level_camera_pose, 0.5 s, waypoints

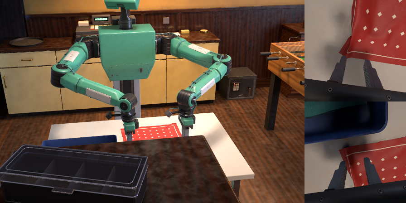R -118 884 1461, 0 100 0, -17 0 99, 36. L 150 884 1501, -1 100 0, -16 0 99, 36. Base. Camera 954, 0 42 91, 100 1 0
R471721615500600500483500599036 L538721625499600500484500599036 B500500500

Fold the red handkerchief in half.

R466722644500600500483500599040 L533722653499600500484500599039
